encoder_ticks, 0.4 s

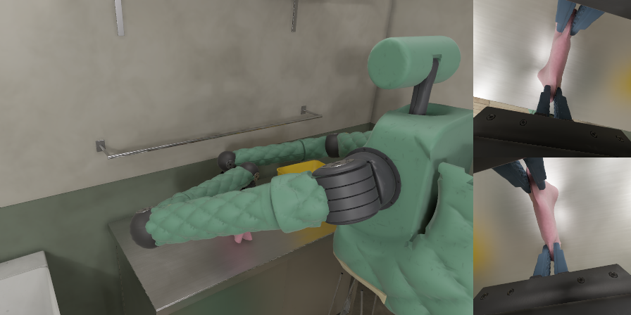R joints 68 23 -84 93 73 -89 -108, 775 29 131, -7 0 -100, 6 100 0, 8. L joints 64 34 -85 114 62 -88 76, 665 33 132, 7 -1 -100, -6 -100 0, 9. Torso joints 921. Base. Camera -270 881 948, 70 -59 -40, -64 -77 3
2825,2315,1091,3101,2875,1038,814,8,2780,2439,1080,3346,2751,1044,2909,9,921,0,0,2048

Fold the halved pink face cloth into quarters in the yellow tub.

2818,2328,1098,3111,2874,1053,807,5,2782,2425,1072,3340,2743,1030,2918,4,921,0,0,2048
